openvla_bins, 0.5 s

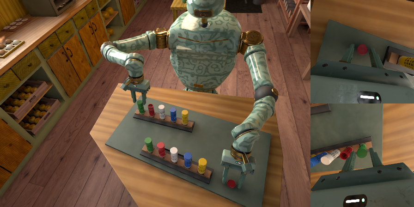R -79 -12 953, 4 78 62, -93 -20 32, 42. L 297 305 737, -9 94 34, -93 -20 32, 46. Base. Camera 808, -11 -67 -74

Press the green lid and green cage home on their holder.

128 129 129 128 128 128 64 128 128 128 128 128 128 106 128 128 128
